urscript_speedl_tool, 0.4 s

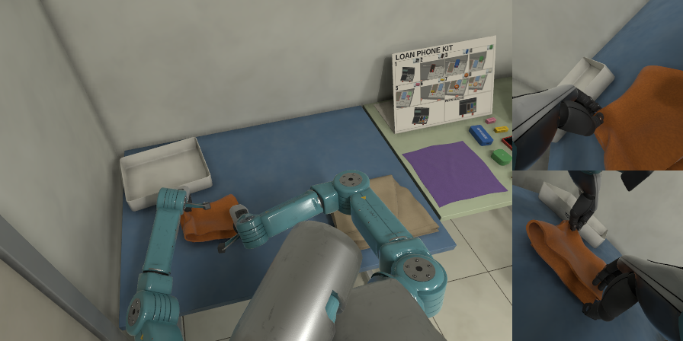R -103 945 605, -4 99 15, -27 -15 95, 38, tips 15 20 124, 21 73 125, 4 73 125. L -270 934 667, 0 100 0, 22 0 -98, 1, tips 20 -57 116, 22 -77 129, 4 -70 126. Base. Camera 1781, -4 75 66, 100 6 0

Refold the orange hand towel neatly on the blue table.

speedl(in_tool([0.000, 0.003, 0.023, -0.05, 0.01, 0.00]), a=5) # right
rq_move(154) # right
set_thumb([0.000, 0.000, 0.000]) # right
set_index([0.000, 0.000, 0.000]) # right
set_middle([0.000, 0.000, 0.000]) # right
speedl(in_tool([0.000, 0.000, 0.000, 0.00, 0.00, 0.00]), a=5) # left
rq_move(255) # left
set_thumb([0.000, 0.000, 0.000]) # left
set_index([0.000, 0.000, 0.000]) # left
set_middle([0.000, 0.000, 0.000]) # left
set_base([0.000, 0.000, 0.000])
